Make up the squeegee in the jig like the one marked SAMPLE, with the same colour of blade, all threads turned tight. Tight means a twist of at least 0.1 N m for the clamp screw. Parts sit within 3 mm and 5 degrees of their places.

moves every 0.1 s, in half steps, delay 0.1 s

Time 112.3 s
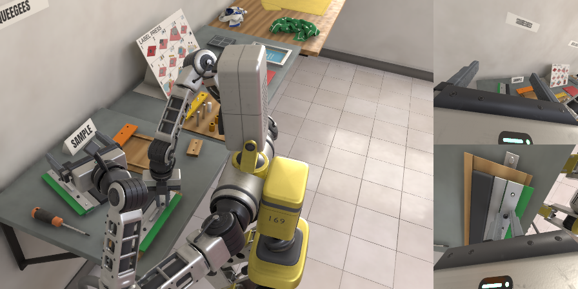C539 R468745471500600500600500510018e494649525 L425652429432507573573498568110e457715362

R500500500500392500500
R500500500500392500500
R500500500500392500500
R498500500500392500500
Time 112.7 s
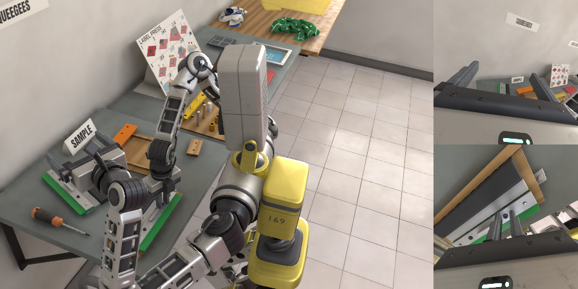C539 R468745471500600500565500576018e489657532 L425652429432507573573498568110e457715362

R500500500500392500500
R500500500500392500500
R500500500500392502500
R500500500500394502500
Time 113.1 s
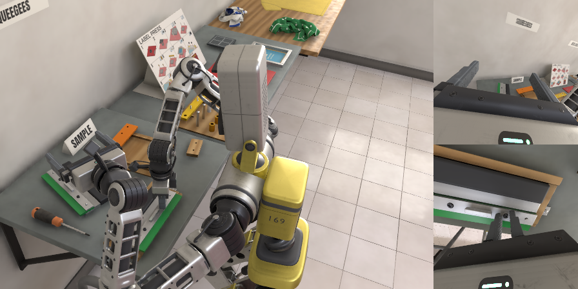C539 R468745471500600500487500599018e485665537 L425652429432507573573498568110e457715362

R502500500500392500500e489524511
R500502500500392500500
R500502500500392500500
R500500500500392500500
